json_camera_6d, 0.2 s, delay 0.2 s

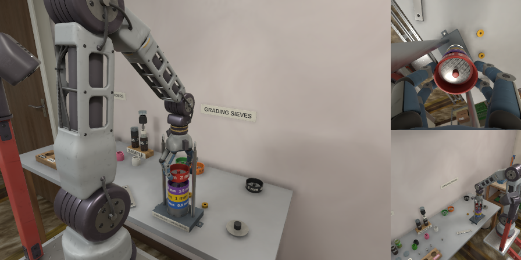R -60 150 809, -3 95 32, 84 -15 52, 68, tips 18 -42 146, 18 42 147, -18 40 146, -18 -40 146. Base. Camera 599, 3 -95 -32
{"arm": {"position": [-0.060, 0.150, 0.809], "rotation": [-0.542, -0.287, 0.790, 0.840, -0.147, 0.522], "gripper": 0.068, "thumb": [0.018, -0.042, 0.146], "index": [0.018, 0.042, 0.147], "middle": [-0.018, 0.040, 0.146], "ring": [-0.018, -0.040, 0.146]}, "base": [0.000, 0.000, 0.000]}

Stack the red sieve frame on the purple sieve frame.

{"arm": {"position": [-0.061, 0.165, 0.813], "rotation": [-0.544, -0.287, 0.789, 0.839, -0.149, 0.524], "gripper": 0.052, "thumb": [0.018, -0.033, 0.145], "index": [0.019, 0.027, 0.145], "middle": [-0.017, 0.027, 0.144], "ring": [-0.017, -0.027, 0.145]}, "base": [0.000, 0.000, 0.000]}
